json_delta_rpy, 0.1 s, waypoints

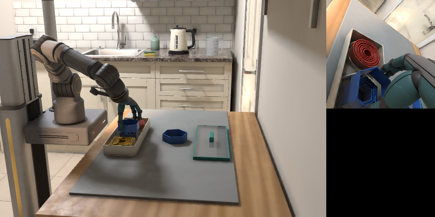R 380 -252 74, -1 1 -100, 51 86 0, 65, tips 13 1 105, 18 79 106, 3 79 105. Base. Camera 659 -1447 487, -12 95 -28, 99 12 -1

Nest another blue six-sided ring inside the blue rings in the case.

{"arm": {"position": {"x": -0.5, "y": -0.4, "z": -17.3}, "rotation": {"roll": 0.0, "pitch": 0.3, "yaw": 0.0}, "grip": 0.63, "thumb": {"thumb_x": 1.9, "thumb_y": 8.0, "thumb_z": 0.0}, "index": {"index_x": -0.1, "index_y": -5.9, "index_z": 0.7}, "middle": {"middle_x": 0.0, "middle_y": -2.7, "middle_z": 0.0}}, "base": {"forward": -0.4, "left": 0.6, "turn_left": 0.0}}
